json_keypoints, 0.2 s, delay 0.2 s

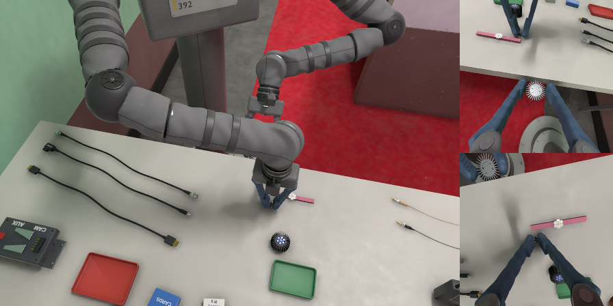R 548 27 16, 0 0 -100, 53 85 0, 8. L 380 54 -7, 63 -39 -67, -53 -85 1, 44. Camera 913 -186 820, -55 16 -82, 31 95 -2
{"right": {"points": [547.2, 27.4, 135.6, 540.2, 15.6, 15.5, 555.0, 39.1, 15.6]}, "left": {"points": [304.8, 101.6, 73.5, 363.2, 27.1, -6.8, 397.0, 81.8, -7.3]}}

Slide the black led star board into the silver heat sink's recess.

{"right": {"points": [545.7, 25.1, 129.3, 538.1, 13.1, 9.3, 554.2, 37.1, 9.3]}, "left": {"points": [304.7, 101.7, 73.6, 365.9, 31.4, -6.8, 394.3, 77.4, -7.1]}}
